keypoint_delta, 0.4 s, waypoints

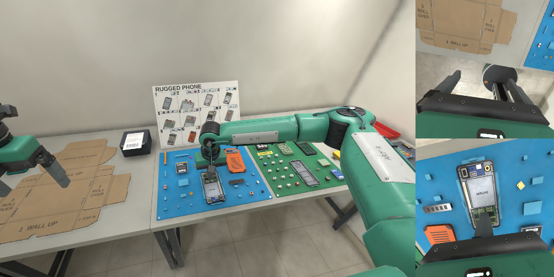R 10 532 424, 0 100 0, -98 0 -20, 0. L -390 313 222, 0 100 0, 98 0 19, 110. Base. Camera 550, 0 62 78, 100 0 0

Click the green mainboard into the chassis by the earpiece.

R500513501505501498496501496 L500501501 B500500500
